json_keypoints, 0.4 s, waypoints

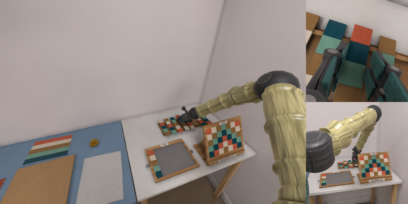R 968 -289 58, 61 18 -77, 28 -96 0, 37. Base. Camera 140 -4 802, 83 -3 -56, -4 -100 0
{"arm": {"points": [894.7, -309.8, 150.7, 960.5, -261.3, 58.4, 976.5, -315.8, 58.6]}, "base": [0.0, 0.0, 0.000]}

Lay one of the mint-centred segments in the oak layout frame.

{"arm": {"points": [863.9, -304.1, 176.3, 909.9, -237.7, 84.0, 940.9, -278.4, 84.3]}}
